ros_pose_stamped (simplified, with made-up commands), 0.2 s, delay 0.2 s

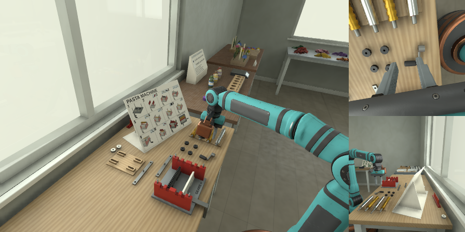R 515 -268 121, 0 1 -100, -100 1 0, 35. Base. Camera 358 576 740, 34 -78 -53, -90 -43 6
pose: {position: {x: 0.5153, y: -0.2681, z: 0.1215}, orientation: {x: -0.704, y: 0.710, z: 0.002, w: 0.003}}
gripper: {position: 0.0350}
base: {forward: 0.0000, left: 0.0000, turn_left: 0.000}

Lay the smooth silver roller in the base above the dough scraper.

pose: {position: {x: 0.4883, y: -0.3816, z: 0.1070}, orientation: {x: -0.701, y: 0.713, z: -0.001, w: -0.002}}
gripper: {position: 0.0411}
